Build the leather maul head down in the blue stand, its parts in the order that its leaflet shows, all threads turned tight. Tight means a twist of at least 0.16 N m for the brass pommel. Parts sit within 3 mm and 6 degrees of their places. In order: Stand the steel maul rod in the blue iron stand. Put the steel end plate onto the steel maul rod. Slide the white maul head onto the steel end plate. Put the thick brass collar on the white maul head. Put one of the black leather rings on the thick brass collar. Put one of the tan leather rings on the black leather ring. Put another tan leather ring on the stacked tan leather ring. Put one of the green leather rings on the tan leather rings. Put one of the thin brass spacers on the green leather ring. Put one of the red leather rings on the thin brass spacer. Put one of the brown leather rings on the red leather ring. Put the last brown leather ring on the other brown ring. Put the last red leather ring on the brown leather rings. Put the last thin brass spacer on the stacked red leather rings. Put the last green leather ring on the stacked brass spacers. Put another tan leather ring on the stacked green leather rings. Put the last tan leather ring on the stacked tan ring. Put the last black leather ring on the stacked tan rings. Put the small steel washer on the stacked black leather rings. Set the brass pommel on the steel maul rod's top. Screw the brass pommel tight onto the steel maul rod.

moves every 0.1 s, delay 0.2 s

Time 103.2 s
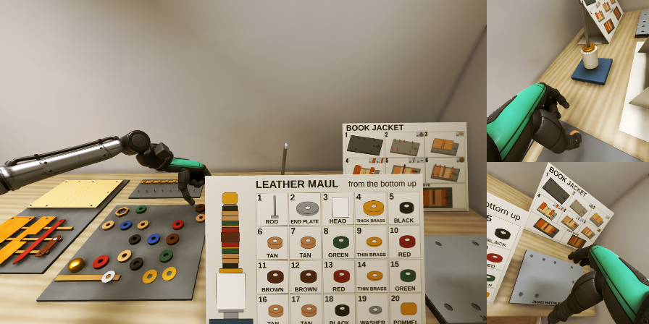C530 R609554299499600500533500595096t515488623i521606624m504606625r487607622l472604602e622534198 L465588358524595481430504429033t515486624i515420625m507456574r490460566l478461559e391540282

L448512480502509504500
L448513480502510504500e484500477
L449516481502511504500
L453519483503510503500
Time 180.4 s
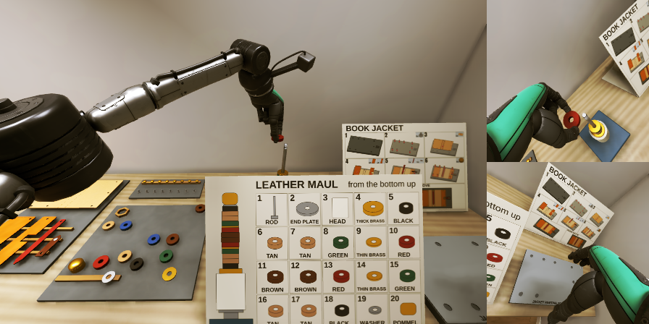C529 R609554300499600500533500595096t515488623i521606624m504606625r487607622l472604602e622534198 L523548374516598494464501407016t515475625i515432625m507455563r490458556l478458551e443523301

L503500499
L505500499
L505500499
L505501499
L504501499
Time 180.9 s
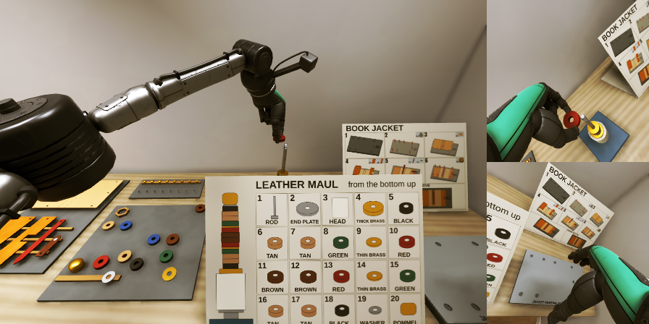C529 R609554300499600500533500595096t515488623i521606624m504606625r487607622l472604602e622534198 L524548374516598494463501407016t515475625i515432625m507455563r490458556l478458551e444523301

L504501498
L505500498
L505501499
L505501499
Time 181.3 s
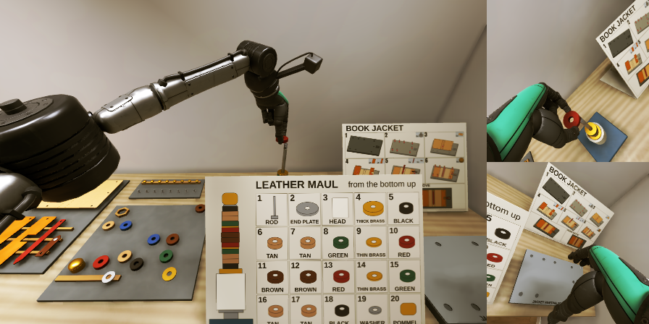C529 R609554300499600500533500595096t515488623i521606624m504606625r487607622l472604602e622534198 L526549373516598494464501407016t515475625i515432625m507455563r490458556l478458551e445523301

L505501498
L504500498
L502500499
L501501500
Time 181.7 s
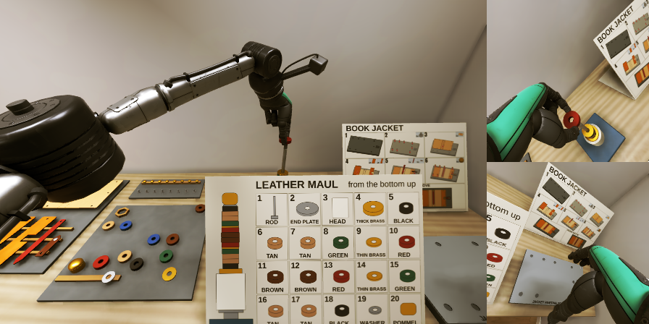C529 R609554300499600500533500595096t515488623i521606624m504606625r487607622l472604602e622534198 L528549373516598494464501407016t515475625i515432625m507455563r490458556l478458551e447523301

L500503500
L500505500
L500505500
L499505500
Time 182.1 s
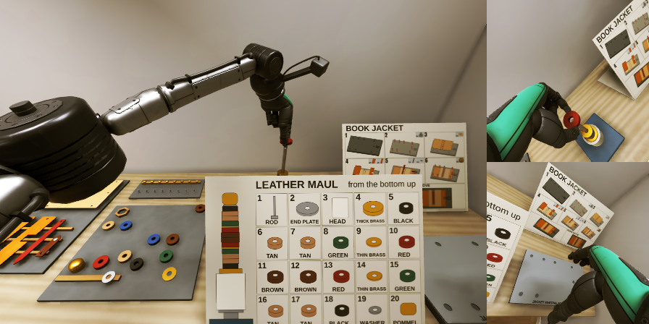C529 R609554300499600500533500595096t515488623i521606624m504606625r487607622l472604602e622534198 L529550373516598494464501407016t515475625i515432625m507455563r490458556l478458551e447524301

L499506500
L499506500
hold
hold
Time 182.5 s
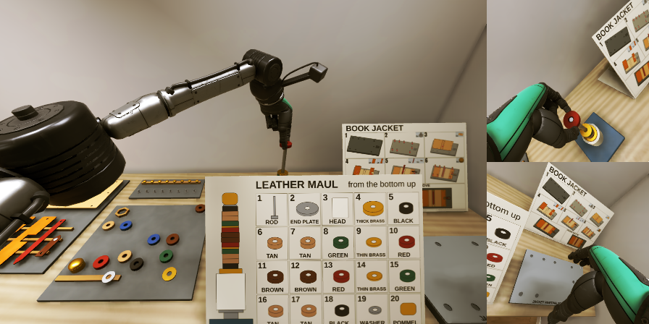C529 R609554300499600500533500595096t515488623i521606624m504606625r487607622l472604602e622534198 L529553373517598494464501407016t515475625i515432625m507455563r490458556l478458551e446525301

hold
L499505500498500494500
L498511500495500487500
L496514501494500484500
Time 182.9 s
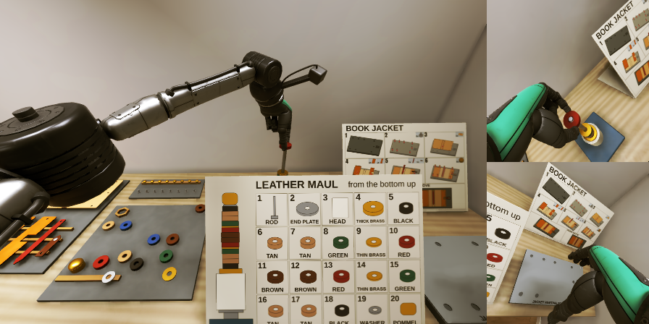C529 R609554300499600500533500595096t515488623i521606624m504606625r487607622l472604602e622534198 L528554373519598493464501407016t515475625i515432625m507455563r490458556l478458551e444526301

L497515501494500485500e481518502
L498520501495500488500e484517501
L499525500496500490500
L499529500
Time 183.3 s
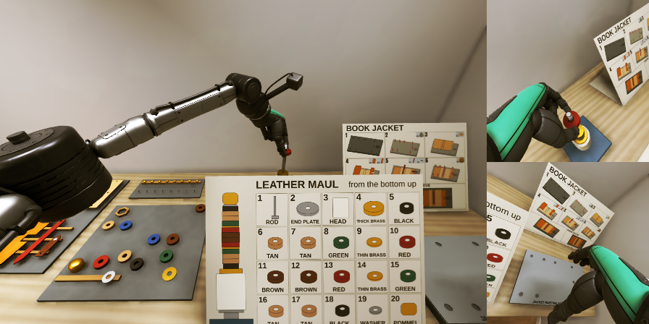C530 R609554299500600500533500595096t515488623i521606624m504606625r487607622l472604602e622534198 L528560373539591485464501407016t515475625i515432625m507455563r490458556l478458551e437534302

L500529500499500498500t499490497i501509498r500499499
L500524499
L500516499
L500508500
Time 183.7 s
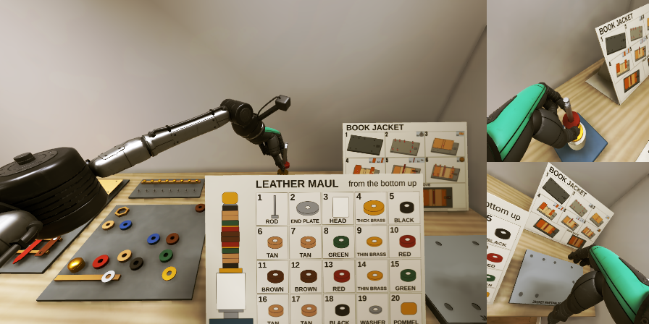C530 R609554299499600500533500595096t515488623i521606624m504606625r487607622l472604602e622534198 L528570373544588483464500407016t515475624i515432625m507455563r490457556l478458551e434540302

hold
Lt501490498
hold
Lt501492499i501507499
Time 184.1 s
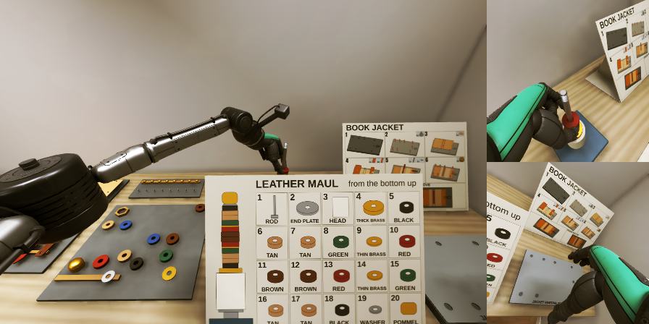C530 R609554299499600500533500595096t515488623i521606624m504606625r487607622l472604602e622534198 L528573373544588483464500407016t514475624i515432625m507455563r490457556l478458551e434542302

Lt500497500i500502500
Lt500501500i500499500
hold
Lt500502500i500499500
Lt500502500i500498500
Lt500505500i500495500m500500502r500501501l500501501
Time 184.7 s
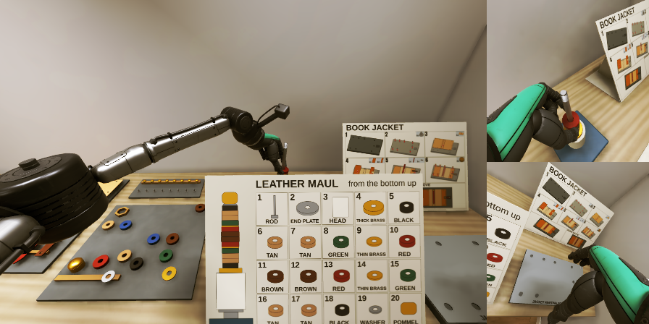C530 R609554299499600500532500595096t515488623i521606624m504606625r487607622l472604602e622534198 L528573373544588483464500407019t514477624i515430626m507455563r490457556l478458551e434542302

Lm500501506r500501502l500500503
Lr500502506l500501504
Lt501501500m500500506r500501504l501502506
Lm499500506
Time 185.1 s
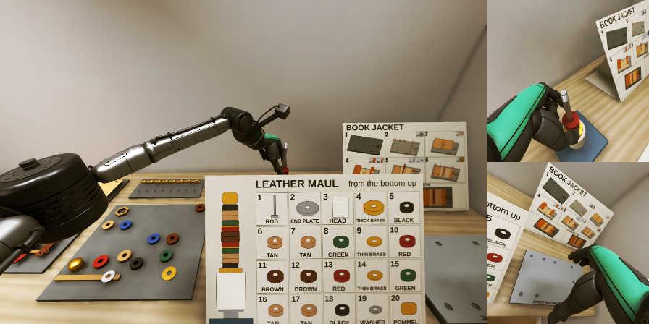C530 R609554299499600500533500595096t515488623i521606624m504606625r487607622l472604602e622534198 L528573373544588483464500407025t514481624i515425626m507456567r490458558l478458553e434542302

Lr500502503l500500502
L498498500r500502503l500500502
L488494504m500500501r500501503
L476490508l501501502
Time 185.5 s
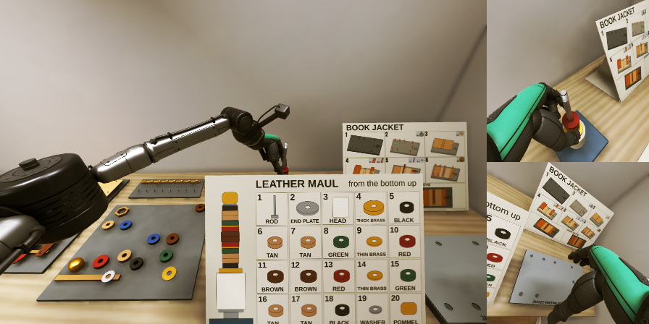C530 R609554299499600500533500595096t515488623i521606624m504606625r487607622l472604602e622534198 L528573373544588483464500407026t515481624i515424626m506456573r490460563l478460558e434542302

L463494509501500502500r500499501
L455502506502500504500r500499501e472498494
L452513502502500506500r500499501e467500491
L452520498502500507500e466503489
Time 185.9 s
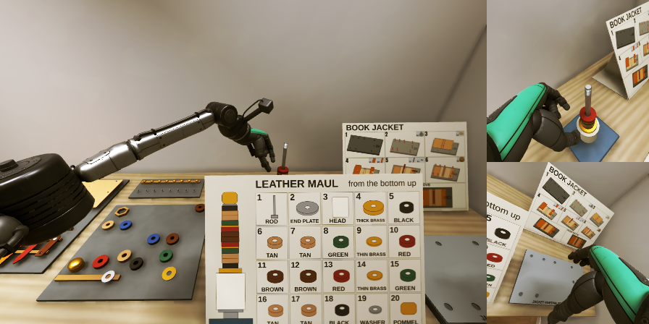C530 R609554299499600500532500595096t515488623i521606624m504606625r487607622l472604602e622534198 L514572376541590485464501407026t515481624i515424626m506457574r490460565l479461560e425542301

L453526495503500508500
L453525496503501508500
L453527496502501508500
L453527496502500507500
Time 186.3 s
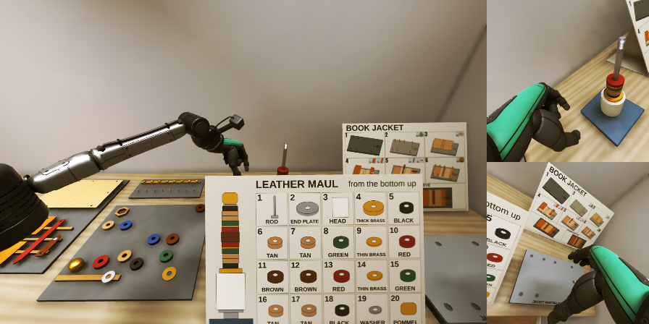C530 R609554300499600500532500595096t515488623i521606624m504606625r487607622l472604602e622534198 L496580375533594489464501407026t515481624i515424626m506457574r490460566l479461560e414543297

L454528496502500507500
L456529496502500507500e477504484
L460530496502500507500
L465530497502500506500
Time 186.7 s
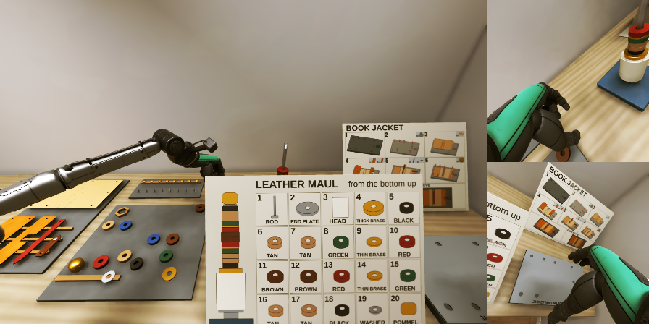C530 R609554300499600500532500595096t515488623i521606624m504606625r487607622l472604602e622534198 L474594374521597492464501407026t515481624i515424626m506457574r490460566l479461560e400547289

L473527498
L482522498
L491512499
L497504500
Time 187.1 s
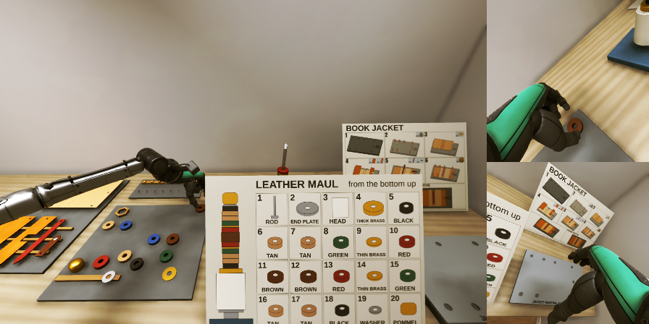C530 R609554300499600500533500595096t515488623i521606624m504606625r487607622l472604602e622534198 L462604373516598494464500407026t515481624i515424626m506457574r490460566l479461560e396550285

hold
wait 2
L501501499
L502502499500501500500
L502504499
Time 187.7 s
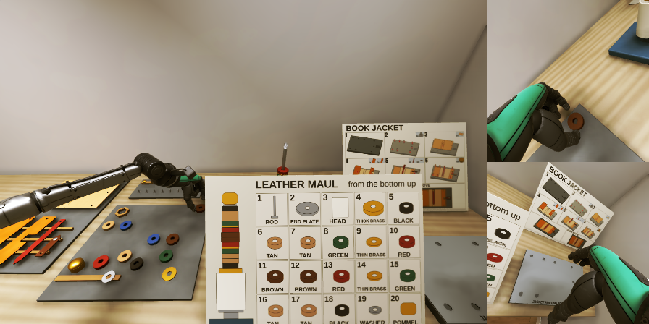C530 R609554300499600500533500595096t515488623i521606624m504606625r487607622l472604602e622534198 L461607373516598494464500407026t515481624i515424626m506457574r490460566l479461560e395551285

L501505500
L500505500
L499504500
L499504500
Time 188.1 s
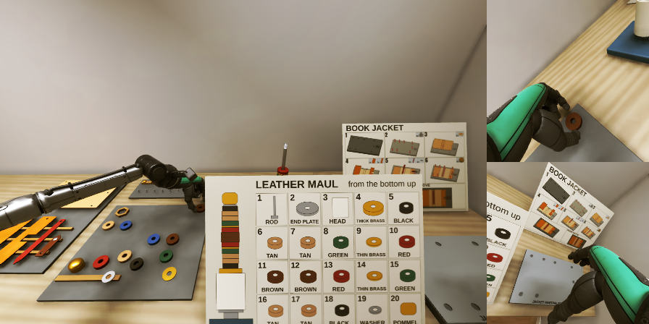C530 R609554300499600500533500595096t515488623i521606624m504606625r487607622l472604602e622534198 L461609373516598494463500407026t515481624i515424626m506457574r490460566l479461560e395552285

L500504500
L501504500
L500503500
L500503499
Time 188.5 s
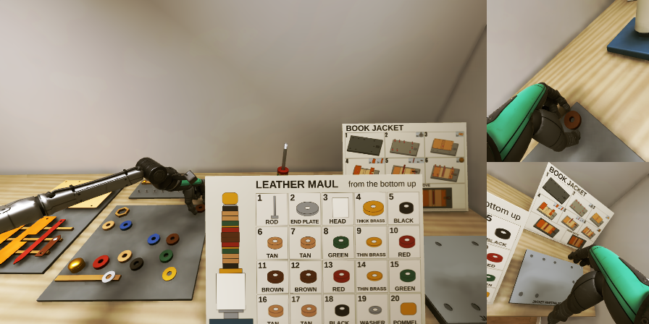C530 R609554300499600500532500595096t515488623i521606624m504606625r487607622l472604602e622534198 L461610373516598494463500407026t515481624i515424626m506457574r490460566l479461560e396553285

L500503499
L500500500
Lt500501500
hold
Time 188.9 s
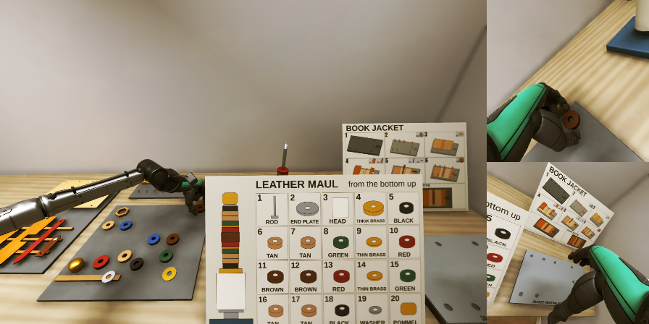C529 R609554300499600500533500595096t515488623i521606624m504606625r487607622l472604602e622534198 L461611373516598494463500407026t515481624i515424626m506457574r490460566l479461560e395553285

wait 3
Li500501500
Lt500496500i500506500
hold
Lt500495500i500501500
L499500499t500496500
